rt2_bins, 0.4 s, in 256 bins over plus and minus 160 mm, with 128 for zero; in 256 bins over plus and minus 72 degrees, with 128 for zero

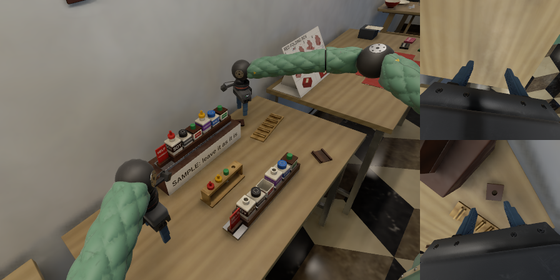R 1005 -201 98, -1 0 -100, 95 -32 -1, 59. L 643 450 183, 0 0 -100, -99 -16 0, 70. Camera 216 522 807, 64 -42 -64, -60 -79 -9

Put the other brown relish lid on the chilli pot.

0 138 132 96 128 128 109 118 127 132 128 128 128 128 93
